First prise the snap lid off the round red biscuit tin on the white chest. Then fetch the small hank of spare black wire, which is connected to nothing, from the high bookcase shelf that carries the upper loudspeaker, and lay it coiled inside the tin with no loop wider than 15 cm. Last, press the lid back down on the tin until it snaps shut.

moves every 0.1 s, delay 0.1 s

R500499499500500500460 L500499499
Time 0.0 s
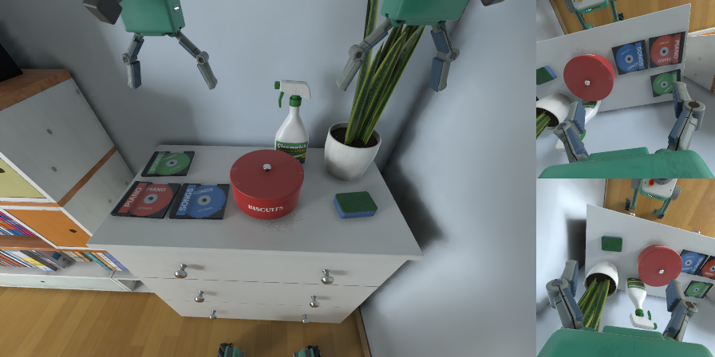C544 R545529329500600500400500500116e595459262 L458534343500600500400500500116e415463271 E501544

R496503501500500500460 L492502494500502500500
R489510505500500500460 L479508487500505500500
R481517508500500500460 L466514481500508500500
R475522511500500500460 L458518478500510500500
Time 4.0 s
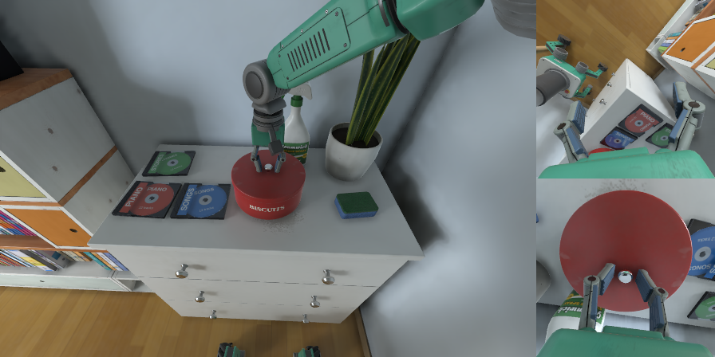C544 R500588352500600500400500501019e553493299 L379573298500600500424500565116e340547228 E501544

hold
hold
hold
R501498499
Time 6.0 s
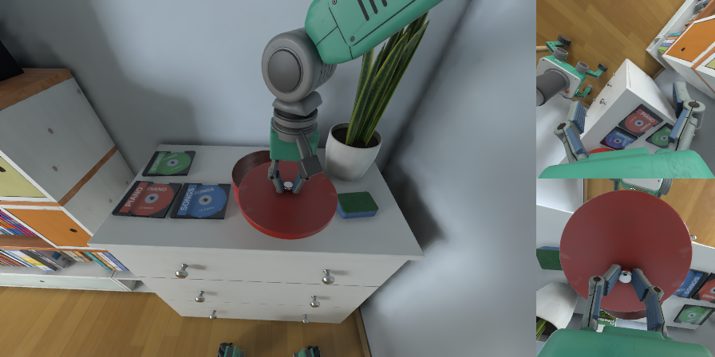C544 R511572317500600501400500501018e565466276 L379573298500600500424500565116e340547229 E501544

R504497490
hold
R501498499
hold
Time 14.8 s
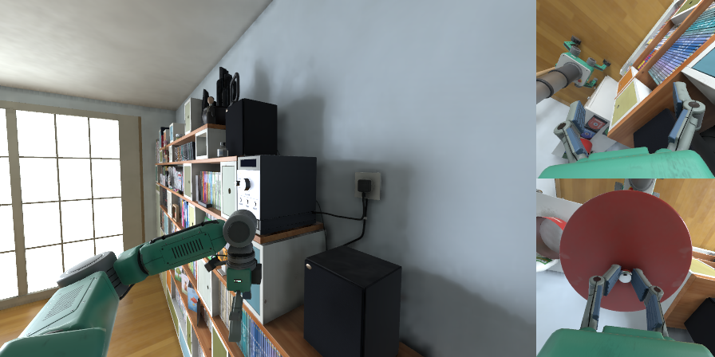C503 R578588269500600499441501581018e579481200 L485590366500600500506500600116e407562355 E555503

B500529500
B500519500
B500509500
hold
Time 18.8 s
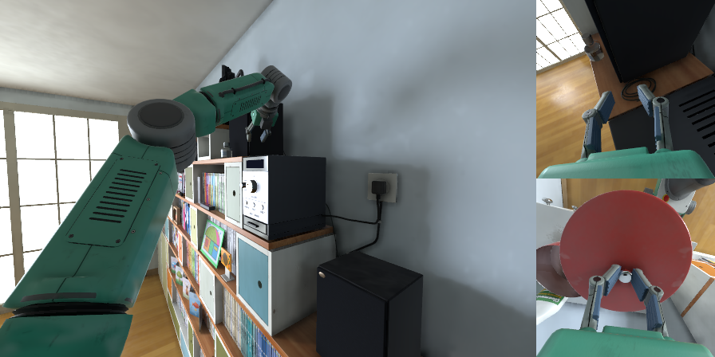C503 R604636217500600500441500581018e597498207 L486474439471555579594499535039e453487341 E554503

L493498506
L498498500
L500498497
hold
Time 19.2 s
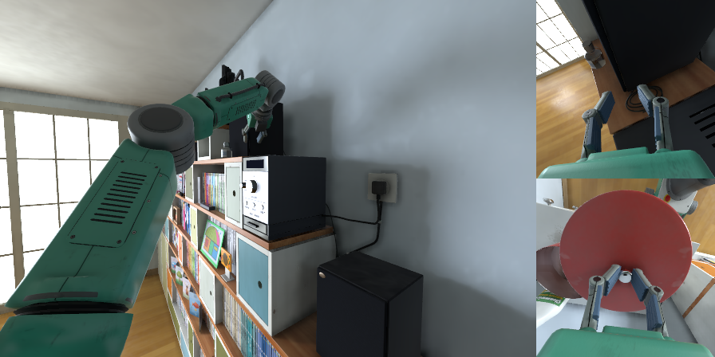C503 R605637216500600500441500581018e597498208 L484474442472554579594500533039e453488342 E554503

hold
hold
L499498496
L499497495
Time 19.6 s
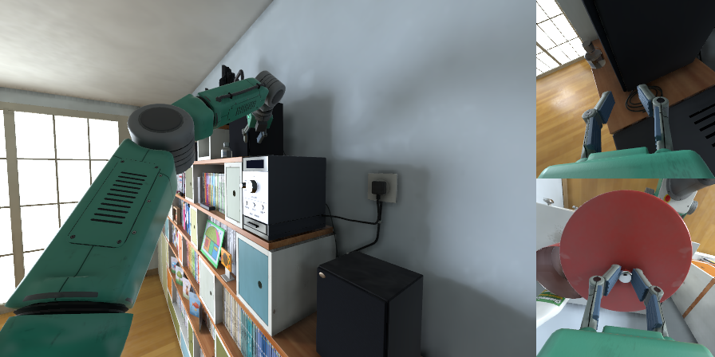C503 R605637216500600500441500581018e597498208 L484474442472554579594500533039e453487342 E554503

hold
L499497496
hold
hold
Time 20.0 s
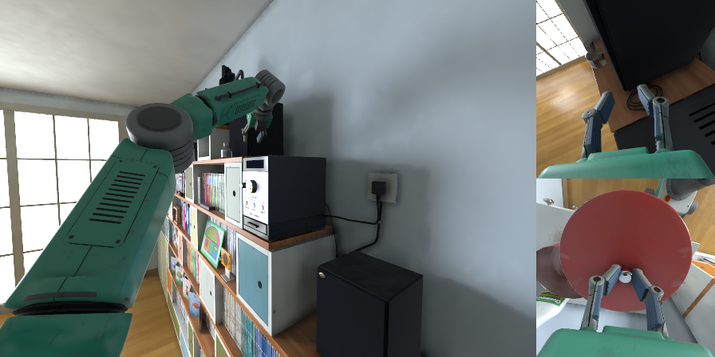C503 R605637216500600500441500581018e597498208 L484473441472554579594500533039e452487341 E554503

L497508502501500500492
L495518506
L493522507500500500500
L494518505
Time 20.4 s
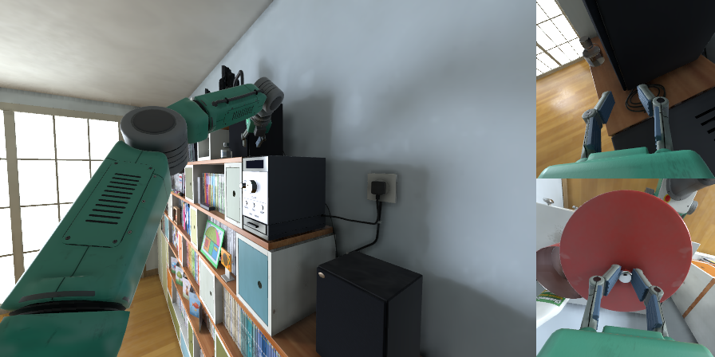C503 R605637216500600500441500581018e597498208 L483480444472553580594500533039e448489343 E554503

L497513501
L499509499
L500507497
L500507497
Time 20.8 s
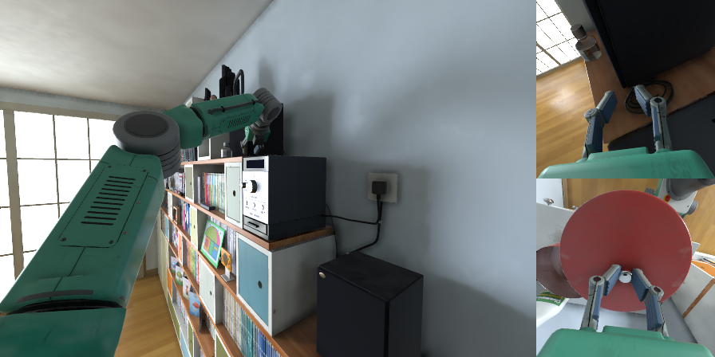C503 R605636216500600500441500581018e597498207 L482485445472553580594500533031e445490343 E554503

L499508497e497506506
L499507498
L499505498
L499505498499500500490
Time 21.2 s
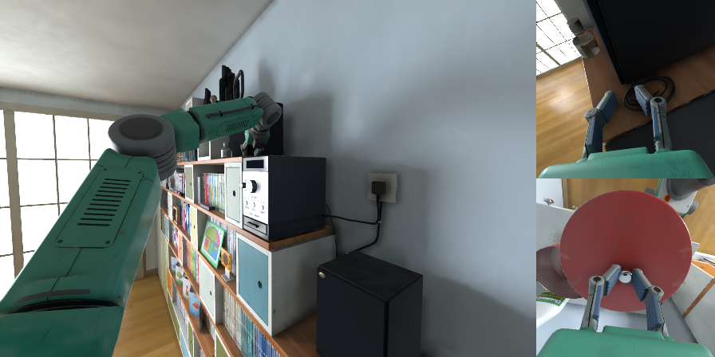C503 R605637216500600500441500581018e598498208 L482487445472552580594500533031e442491345 E554503

L499505499499500500490
L499505499498500500490
hold
L500505499498500500472
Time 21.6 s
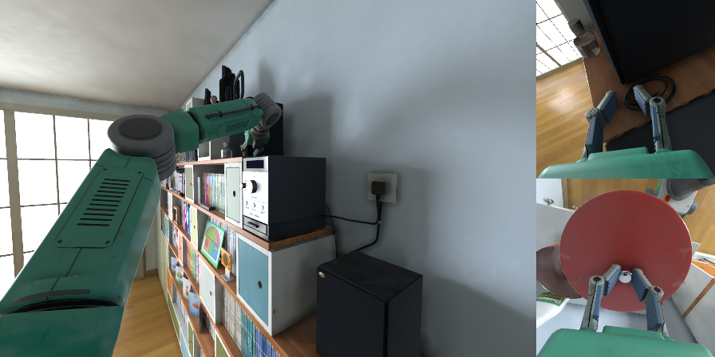C503 R605637217500600500441500581018e598498208 L482487445472552580594500533022e442491345 E554503

hold
hold
hold
hold
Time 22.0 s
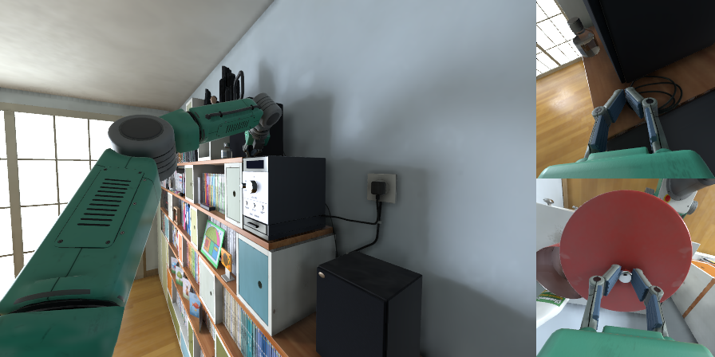C503 R605637217500600500441500581018e597498208 L482487445472553580594500533003e442491345 E554503

L499504500499500500500
L500500500
L500493499
L501486497
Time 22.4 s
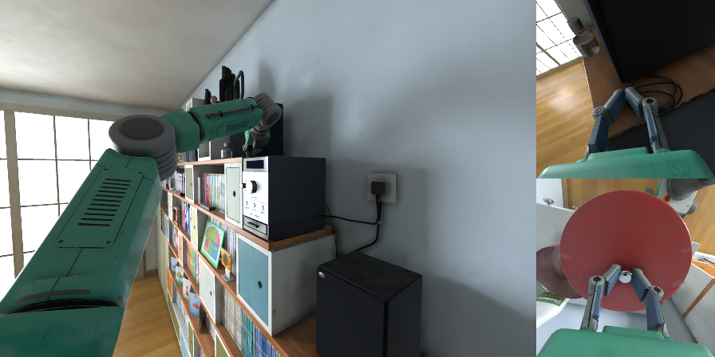C503 R605636217500600500441500581018e597498208 L482486445472553580594500533003e444491345 E555503

L502481494
L503478491
L505474487
L507469481
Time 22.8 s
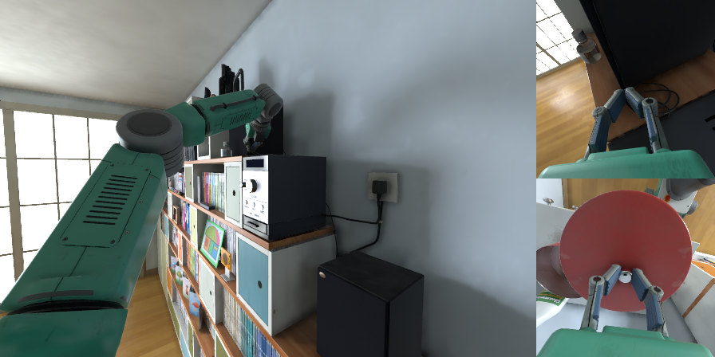C503 R605636216500600499441501581018e597498206 L483480443472554579594500533002e448488341 E554503

L510464476
L514465475
L517469476
L520473474
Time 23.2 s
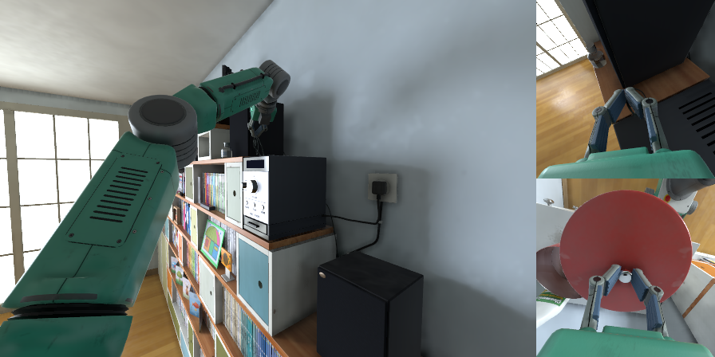C503 R605636216500600500441500581018e598498208 L489466435472553580594500533002e458484338 E555503

L522477469e523495490
L524481464
L525485461
L526487460
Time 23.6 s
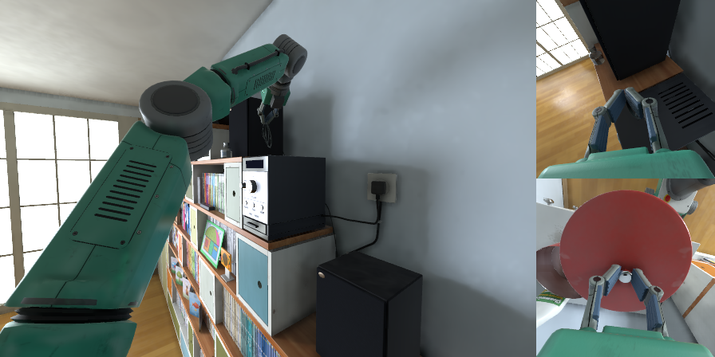C503 R604637216500600500441500581018e597498208 L500458422472553580594500533002e465480332 E554503

L526488462
L522490468
L516493477
L509495486
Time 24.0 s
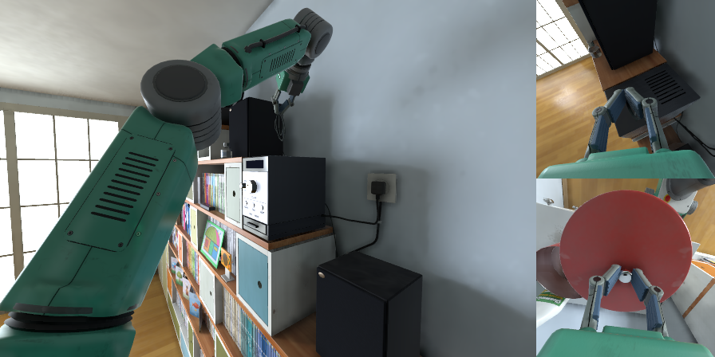C503 R604637217500600500441500581018e597498208 L509455409472553580594500533002e470477326 E554503

L503497493
hold
hold
hold
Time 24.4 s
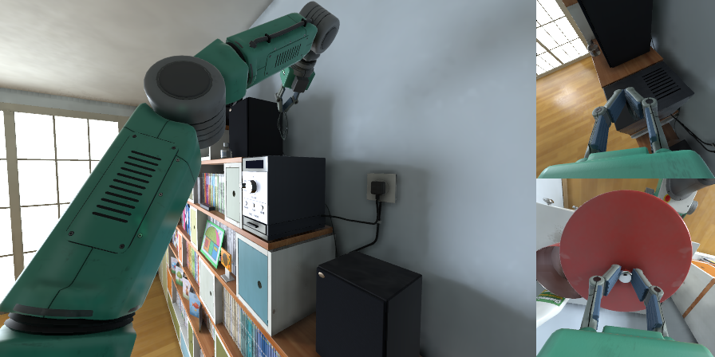C503 R604637217500600500441500581018e597498208 L510454408472553580594500533002e471477325 E554503

hold
hold
hold
hold
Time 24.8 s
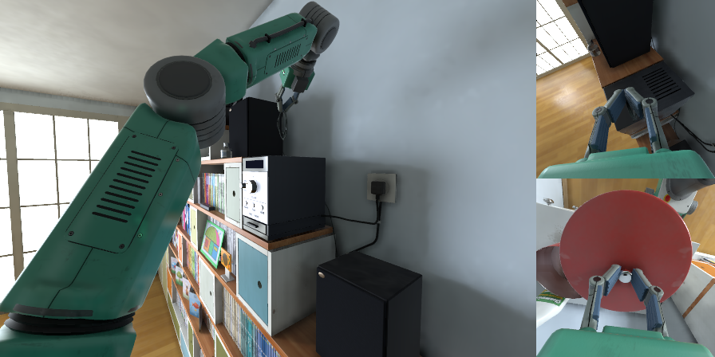C503 R604637217500600500441500581018e597498208 L510454408472553580594500533002e471477325 E554503

hold
hold
hold
E498501
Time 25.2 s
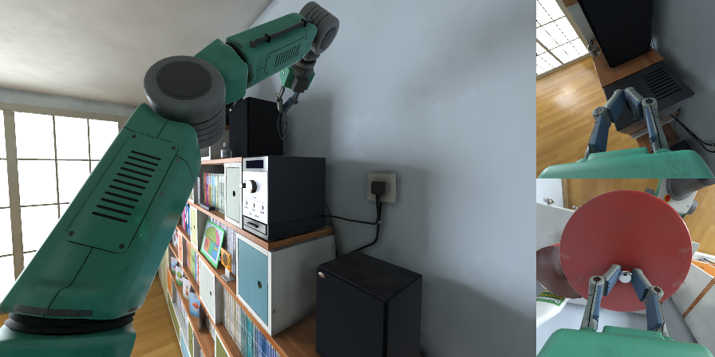C503 R604637217500600500441500581018e597498208 L510454408472553580594500533002e471477325 E554503

E485511
E460531
E426558
E393583
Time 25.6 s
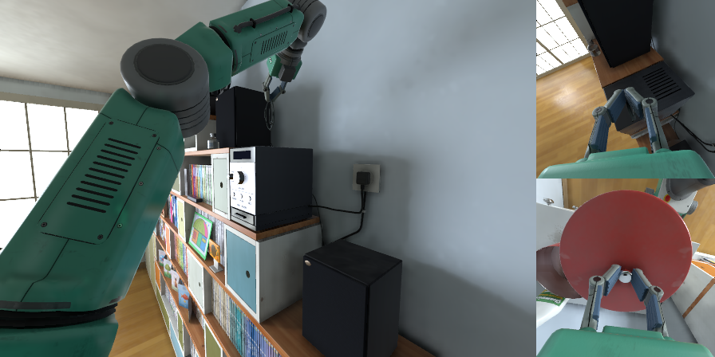C509 R605634230500600500431500573018e599496220 L487452407462553575589500545002e459475320 E547509

E367603
E354613
E354613
E368602
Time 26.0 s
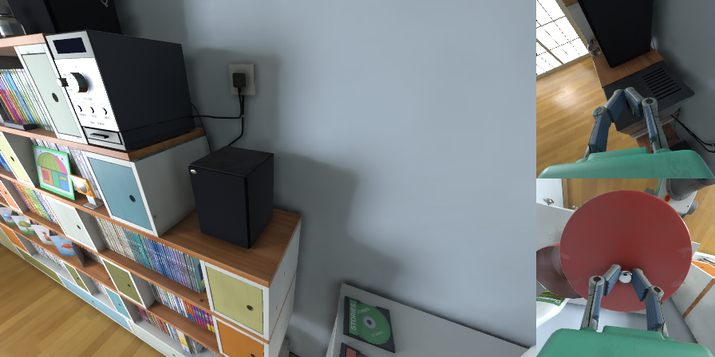C534 R587624286500600500403500523018e586485275 L390442370427553542550500587002e415464282 E514534

E393583
E428556
hold
hold
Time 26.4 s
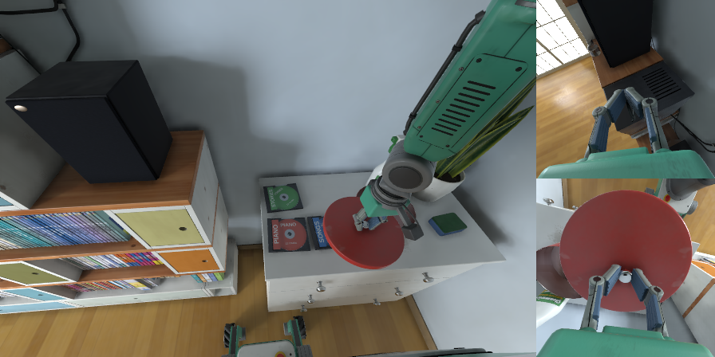C551 R559618316500600500401500486018e563479305 L346436323416553512515500599002e401458249 E492551

hold
hold
hold
hold
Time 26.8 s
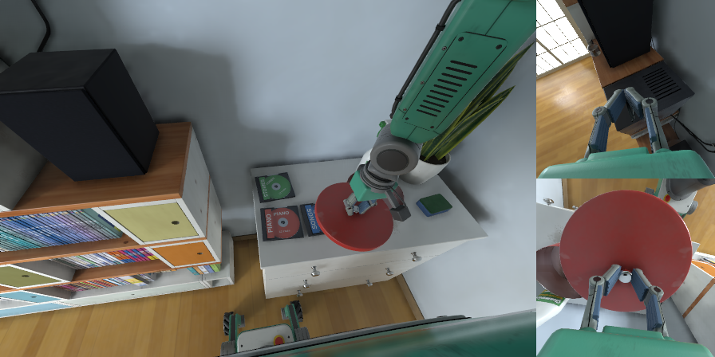C552 R557617317500600500401500484018e562479307 L344435320416553511513500599002e401458247 E491552

hold
B500497500
B500489500
B500477500
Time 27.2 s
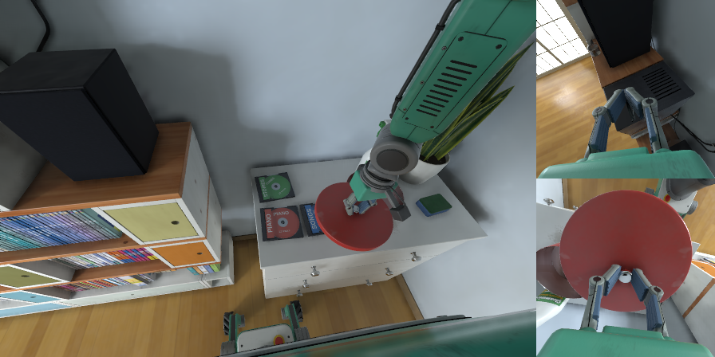C552 R558617317501600500401501484018e563479307 L344436320416554511513500599002e402458247 E491552

B500465500
L515494500 B500454500
B500445500
B500439500
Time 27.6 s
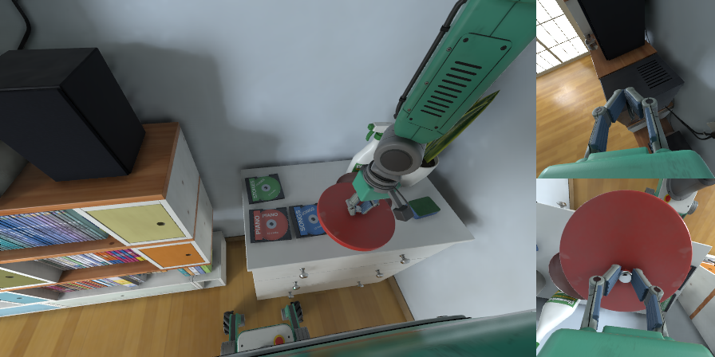C552 R561617318501600500401501484018e568479308 L347436320416554511513500599002e407457248 E491552

B500435500
B500433500
B501432501
B501434500
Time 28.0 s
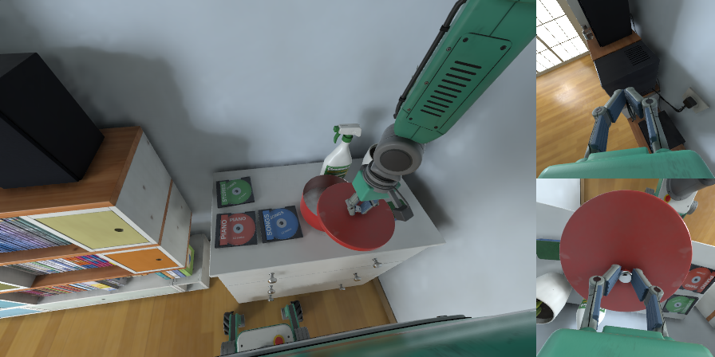C552 R558618317500600500401500484018e563479307 L346435320416553511513500599002e402458247 E491552

B500437500
B500442500
B500448500
B500458500
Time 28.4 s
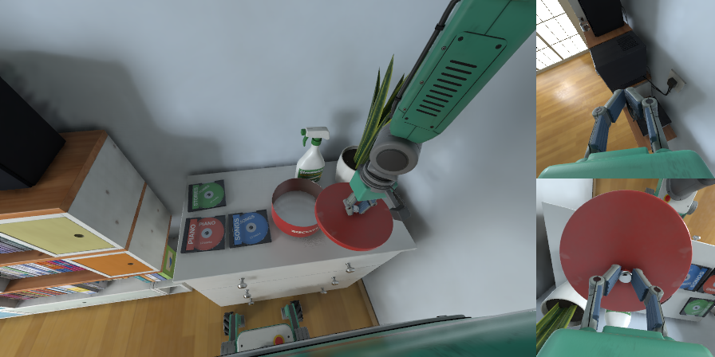C552 R557618317500600500401500484018e560479307 L344435320416553511513500599002e399458247 E491552

B500468500
B500479500
B500490500
hold
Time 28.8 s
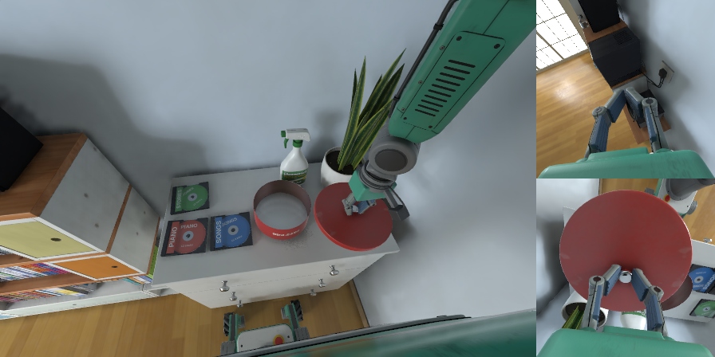C552 R555618317500600500401500484018e557479306 L343434319416553511513501599002e396458246 E491552

hold
hold
hold
hold
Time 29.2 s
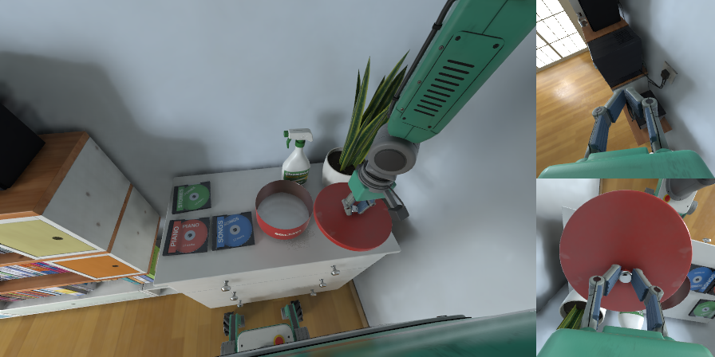C552 R557617317501600500401501484018e562479307 L343436320416554511513500599002e401458247 E491552

hold
hold
hold
hold
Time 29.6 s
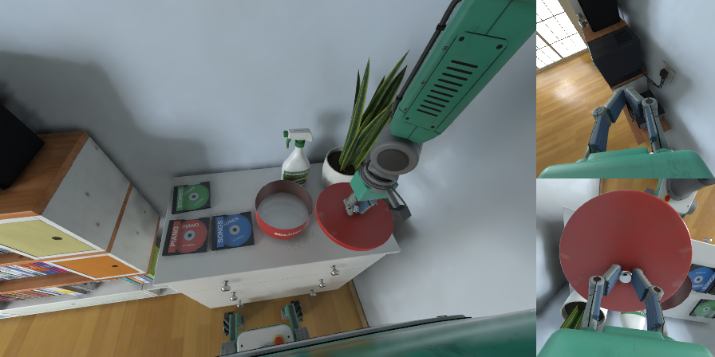C552 R558617317500600500401500484018e562479307 L344435320416553511513500599002e401458247 E491552

hold
L510513497500499498500 B500500500
L522528497501498496500
L530539496501497494500
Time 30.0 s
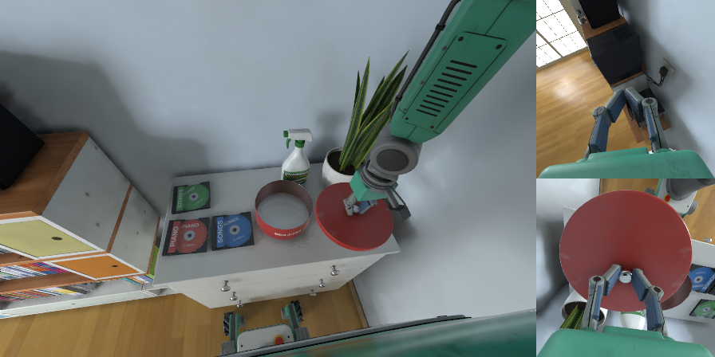C552 R557617317500600500401500484018e562479307 L348441320417555510511500599002e399457242 E491552

L534542495501496493500
R502499499 L535545496501496493500e491501491
L534545497501496493500e491503495
L534546497501496492500e492503499
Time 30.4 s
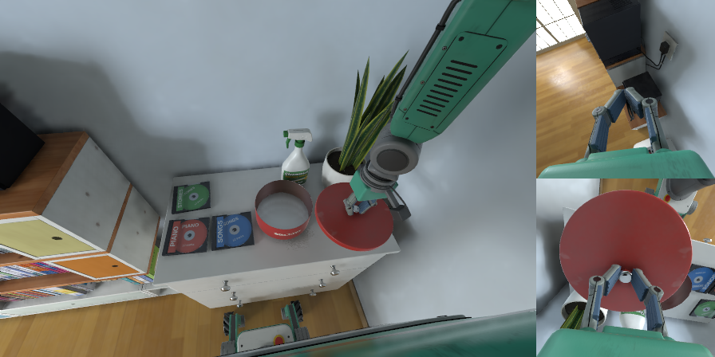C552 R558617317500600500401500484018e562479307 L362460319422562507506497600002e395456236 E491552

L534545497501496492500e495502501
L535545497501496492500e497502503
L535544497501496493500e498503506
L536543498501496493500e499503509
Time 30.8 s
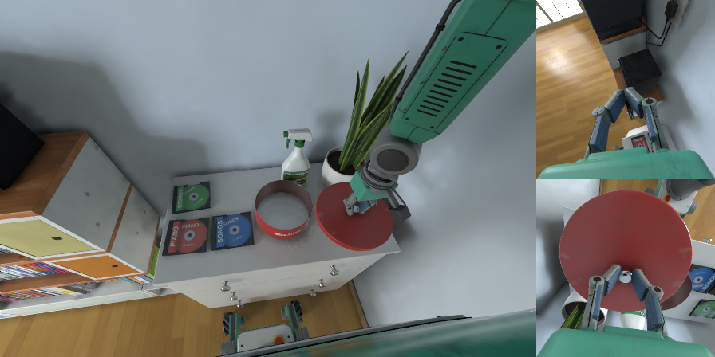C552 R558617317500600500401500484018e562479307 L376480318428569504500495600002e394457235 E491552

L537543499501496493500e501503511
L538543500501496493500e503503513
L538542500501496493500
L539541500501496492500
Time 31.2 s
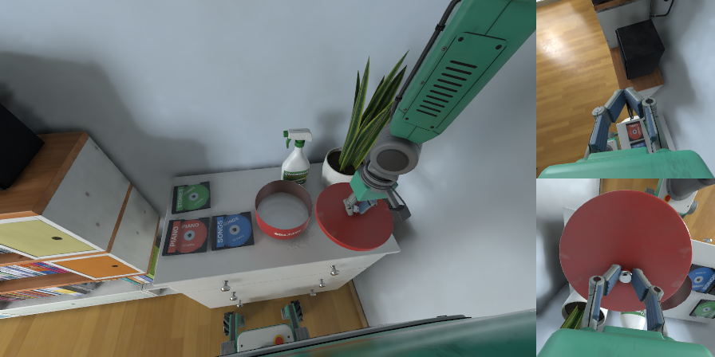C552 R558617317500600500401500484018e562479307 L391499319434575501494493600002e395458239 E491552

L540541500502496492500
L540540501502496493500e508505521
L540539502501496493500
L541538503501496492500
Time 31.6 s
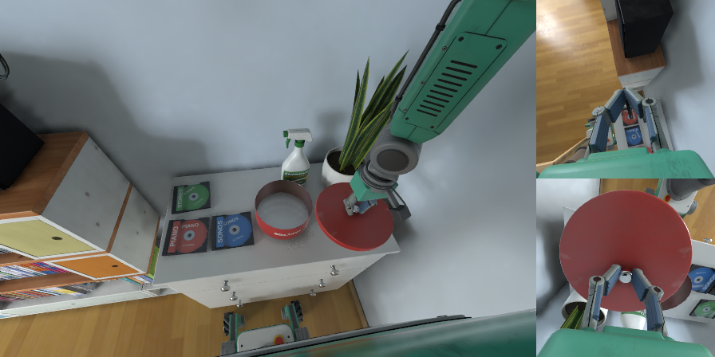C552 R558617317500600500401500484018e562479307 L407516320442581499487492599002e398459247 E491552

L542538504502496492500
L542538503502496492500
L543537503501496492500e514510527
L543536504501496492500e515512529
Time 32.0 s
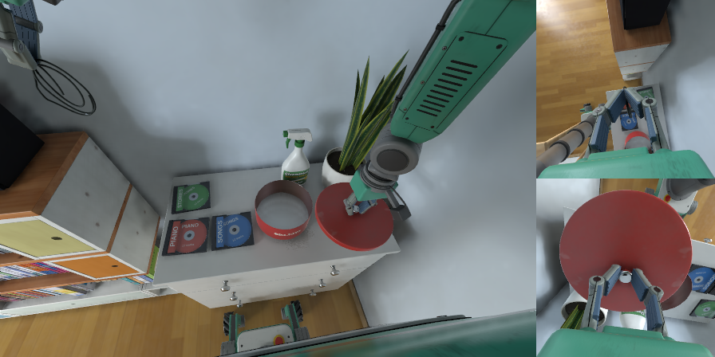C552 R557617317500600500401500484018e561479307 L424533322451587497480492598002e405461256 E491552

L543535505502496492500e518512528
L543535506502496492500e520512527
L543534505502496493500e521514528
L543534505502496493500
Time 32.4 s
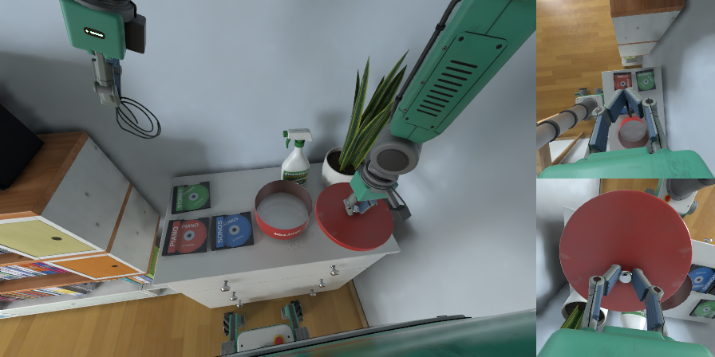C552 R557618317500600500401500484018e561479307 L442548326460592497473492596002e413466267 E491552

L543535505501496492500
L543535505501496492500
L542535506502496492500
L542534506502496493500e522523524
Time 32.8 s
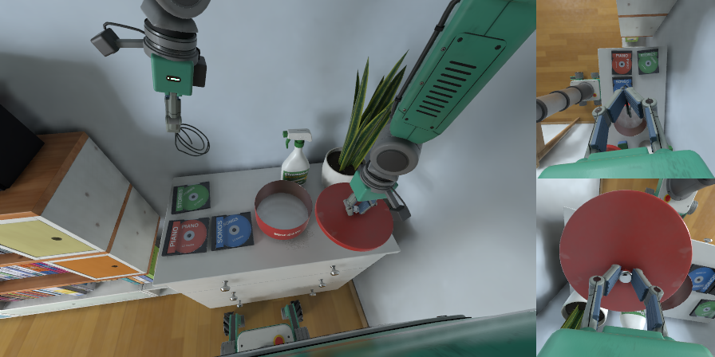C552 R557618317500600500401500484018e561479307 L460564329470595496467494594002e423473277 E491552

L543535505502496493500e523525524
L543535505502496493500e524526522
L542535506502496492500
L541535506502496492500
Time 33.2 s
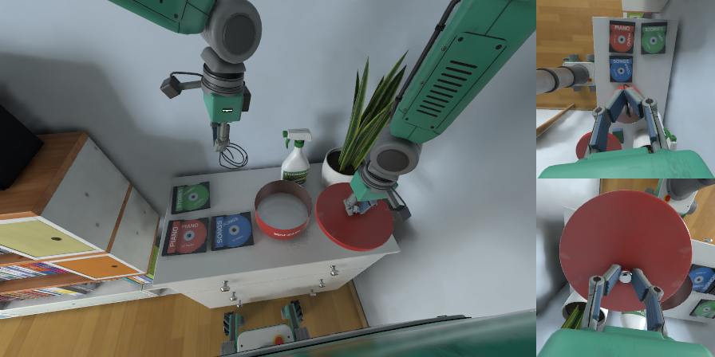C552 R557618317500600500401500484018e561479306 L478579332480598496460495592002e433483286 E491552

L541536506502496492500
L539538505502496492500
L535540505503496492500
L530544504503496493500e519536515
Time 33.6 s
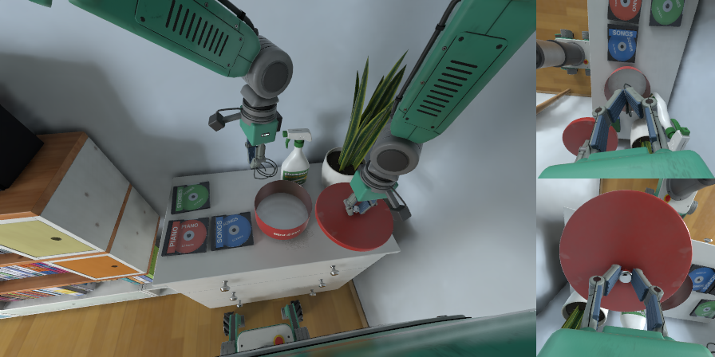C552 R557617317500600500401500484018e560479306 L495596334491600498454498589002e443495293 E491552

L525546503502497494500e517539515
L519546503501498495500e514540513
L513542503502498496500e505541513
L508532501502498497500e501534510
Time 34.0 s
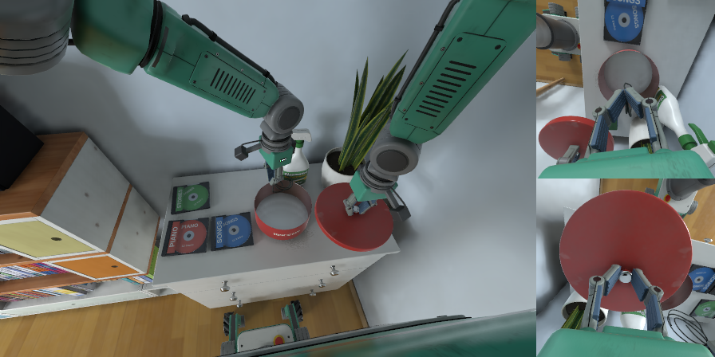C552 R557618317500600500401500484018e560479306 L505615336497600499451500587002e449511298 E491552

L504521500502499497500
L501509499
hold
L498498499
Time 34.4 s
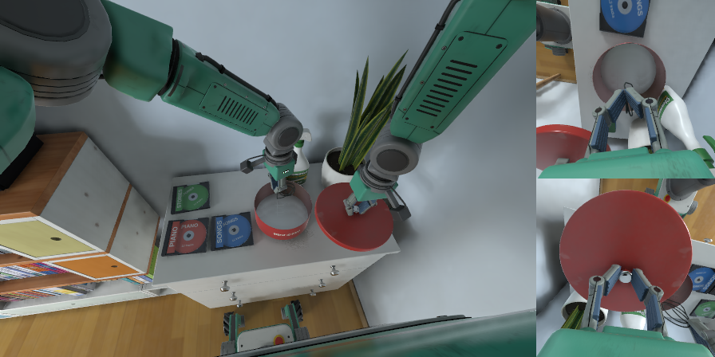C552 R557617317500600500401500484018e560479306 L506621336500600500450500587002e449515299 E491552

hold
hold
hold
L498499499
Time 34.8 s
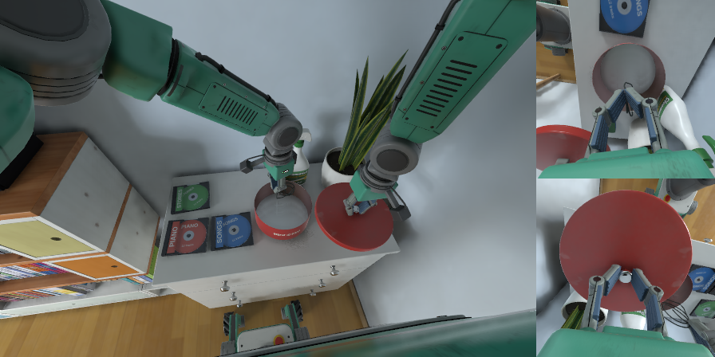C552 R557617317500600500401500484018e560479306 L506621336500600500450500587002e449515299 E491552

L497499499
L496499499
L497498499
hold
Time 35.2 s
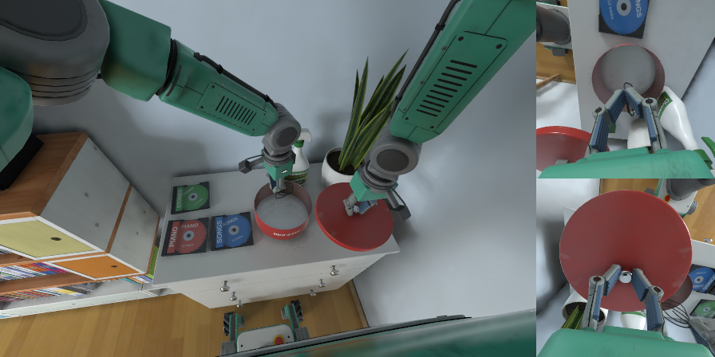C552 R557617317500600500401500484018e560479306 L505621337500600500450500587002e448515299 E491552

hold
hold
hold
hold
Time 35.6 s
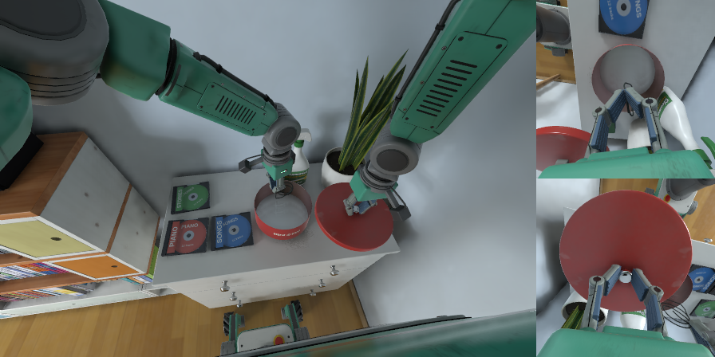C552 R557617317500600500401500484018e560479306 L505621337500600500450500587002e448515299 E491552

hold
hold
hold
L500513498e501517504
